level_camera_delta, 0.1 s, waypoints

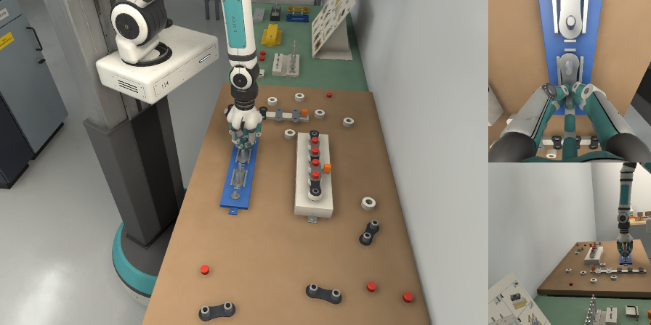R -2 728 853, 0 100 0, -48 0 88, 4, tips 0 -9 147, 9 -3 147, 7 7 147, -6 9 147, -10 -4 147. Base. Camera 1620, 0 69 72, 100 0 0

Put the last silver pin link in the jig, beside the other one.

R500502500500501500497t502516490i486504491m488485488r511482487l520507486 B500501500
